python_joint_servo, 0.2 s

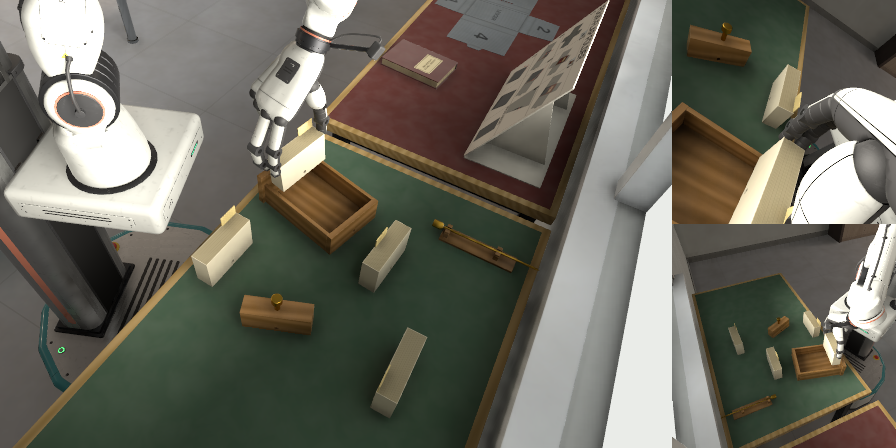R joints -22 7 119 -45 98 126, 419 67 905, 7 8 -99, -60 -80 -11, 117, tips 22 -2 177, 34 136 178, 9 137 178, -15 61 79, -31 60 72. Torso joints 452. Base. Camera 533 -635 1567, -2 62 -79, 99 11 7
arm.servo_j([-0.387, 0.121, 2.080, -0.794, 1.703, 2.193])
arm.gripper.move(0.117)
arm.move_thumb(0.022, -0.002, 0.177)
arm.move_index(0.034, 0.136, 0.178)
arm.move_middle(0.009, 0.137, 0.178)
arm.move_ring(-0.015, 0.061, 0.079)
arm.move_little(-0.031, 0.060, 0.072)
torso.move(0.452)
base.move(0.000, 0.000, 0.000)

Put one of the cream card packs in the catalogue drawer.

arm.servo_j([-0.386, 0.121, 2.081, -0.792, 1.700, 2.194])
arm.gripper.move(0.102)
arm.move_thumb(0.022, 0.025, 0.178)
arm.move_index(0.033, 0.121, 0.180)
arm.move_middle(0.009, 0.124, 0.178)
arm.move_ring(-0.015, 0.062, 0.079)
arm.move_little(-0.030, 0.059, 0.072)
